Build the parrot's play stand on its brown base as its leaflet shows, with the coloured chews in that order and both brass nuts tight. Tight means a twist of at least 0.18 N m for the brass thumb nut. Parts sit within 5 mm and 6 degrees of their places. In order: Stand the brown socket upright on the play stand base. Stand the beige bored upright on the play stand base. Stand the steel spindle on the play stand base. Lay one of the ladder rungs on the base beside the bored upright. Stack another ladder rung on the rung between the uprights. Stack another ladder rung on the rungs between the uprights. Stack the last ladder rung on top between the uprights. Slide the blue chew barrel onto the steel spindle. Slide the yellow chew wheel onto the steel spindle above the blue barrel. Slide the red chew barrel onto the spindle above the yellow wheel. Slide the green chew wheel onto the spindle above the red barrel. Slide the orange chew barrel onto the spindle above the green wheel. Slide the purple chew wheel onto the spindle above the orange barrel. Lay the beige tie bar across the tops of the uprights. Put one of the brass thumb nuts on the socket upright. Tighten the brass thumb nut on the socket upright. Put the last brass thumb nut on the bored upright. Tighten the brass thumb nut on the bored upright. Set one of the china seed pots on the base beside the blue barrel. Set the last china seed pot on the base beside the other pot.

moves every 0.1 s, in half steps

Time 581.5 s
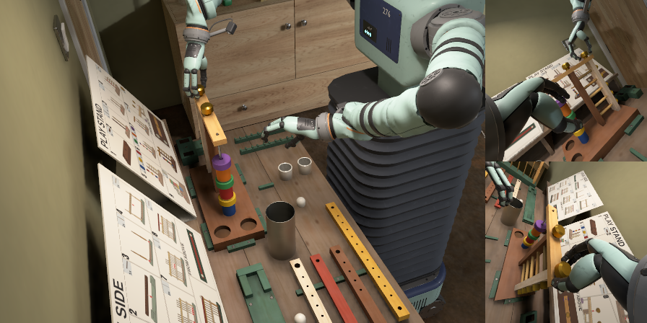C540 R458641496500600500464500407034t512516604i518563605m503562605e488600588 L504660463446579529583555504046t513490604i518431605m503431605e569594397

R501498504500504500500t500502500i500497500m500498500
R502498506500506500500t500508500i500492500m500492500
R503498505501504502500t500511500i500488500m500489500
R502496503501504502500t500511500i500489500m500489500
R501496502500506500500t500508500i500497500m500495500
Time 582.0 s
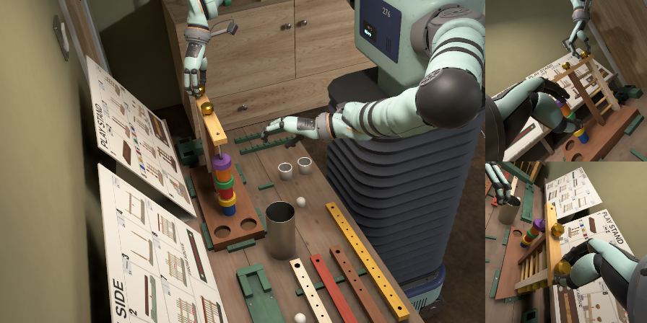C540 R458641497500600501461500408015t512525604i518553606m503552605e488600589 L504660463446579529583555504046t513490604i518431605m503431605e569594397

Rt500498500
R502496503500504500500t502513495i499487495m501496498
R502496503500506500500t504527487i498477490m501491495
Rt506536479i498472486m501488493
R504496502500506500500t505534481m500488494
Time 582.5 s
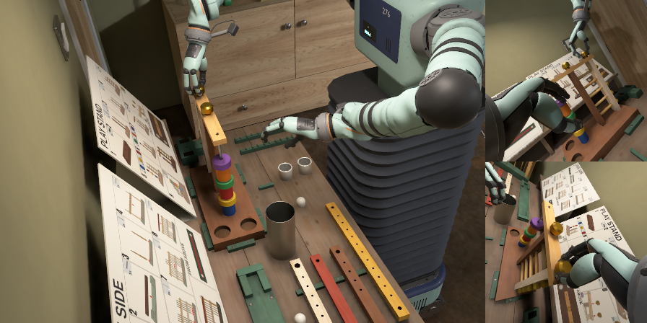C540 R457641497500600500457500410008t513529603i521550605m504551604e488599589 L504660463446579529583555504046t513490604i518431605m503431605e569594397

R504494502500518500500t505532482m500487494
R504494502500528500500t506531483
R506494501502532499500
R504494499502534499500
R503494501502534499500
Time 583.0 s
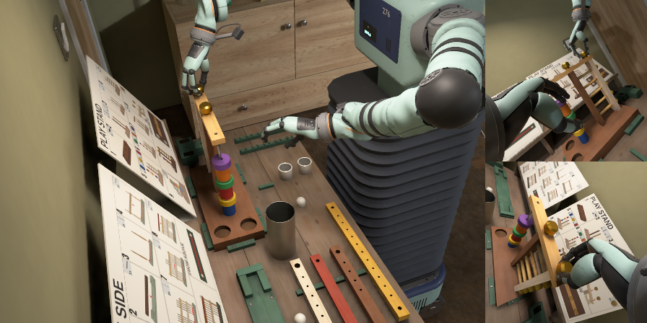C540 R458641497500600499436499423008t509530603i519549604m502551604e488596588 L504660463446579529583555504046t513490604i518431605m503431605e569594397

R504494502502534499500t510532482i497477488m502486493
R502494503502534499500
R502494503502532499500
R504494502502520499500
hold
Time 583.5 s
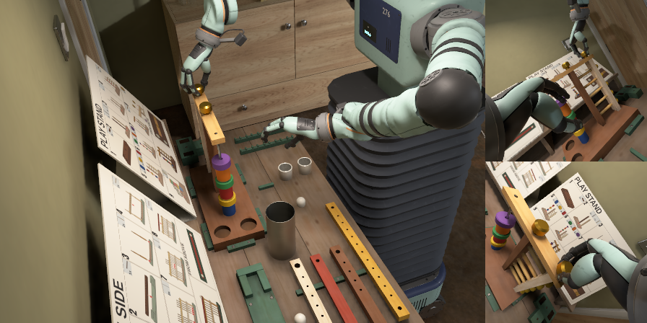C540 R458641496500600500418500442007t509530603i520548604m502552604e488592584 L504660463446579529583555504046t513490604i518431605m503431605e569594397

hold
Rt512532482m502485493
hold
R502494503
hold
R503492505
Rt512532481
hold
